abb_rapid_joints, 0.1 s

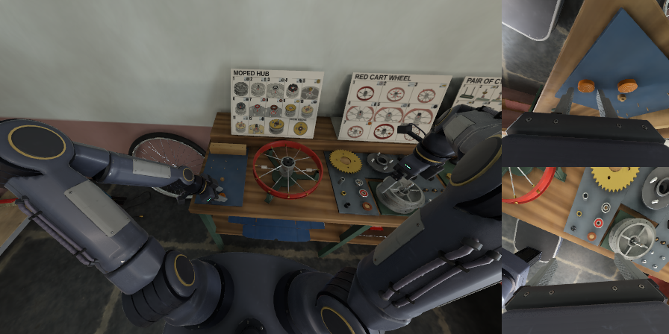R joints -36 20 -75 92 3 70 -67, 389 -422 217, 0 0 -100, 50 -86 0, 110. L joints 32 30 24 128 -7 11 111, 400 162 24, 26 -45 -86, 87 50 0, 44. Torso joints 480. Base. Head 5 52. Camera 47 7 679, 61 5 -79, 9 -100 0
T_ROB_R: MoveAbsJ [-36.4,19.7,-75.4,92.3,3.3,70.4,-67.1], vmax, fine, tool0;
T_ROB_R: g_MoveTo 109.7;
T_ROB_L: MoveAbsJ [32.3,30.2,24.0,127.5,-7.1,11.4,111.2], vmax, fine, tool0;
T_ROB_L: g_MoveTo 43.6;
Set_torso [480.1];
Set_base [0.0,0.0,0.0];
Set_head [5.0,51.9];

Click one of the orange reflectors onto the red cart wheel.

T_ROB_L: MoveAbsJ [32.1,31.0,23.4,127.6,-7.3,10.6,111.0], vmax, fine, tool0;
Set_base [0.0,-0.2,0.0];
